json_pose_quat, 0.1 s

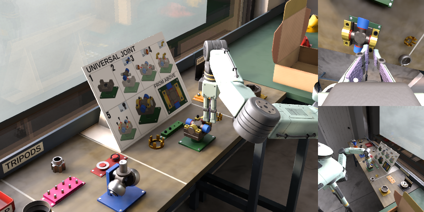R 602 -82 98, 0 0 -100, -18 -98 0, 12. Base. Camera 517 1250 876, 17 -86 -49, -98 -20 0
{"arm": {"position": [0.602, -0.082, 0.098], "rotation": [0.000, -0.996, 0.091, -0.002], "gripper": 0.012}, "base": [0.000, 0.000, 0.000]}

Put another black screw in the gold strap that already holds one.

{"arm": {"gripper": 0.017}}
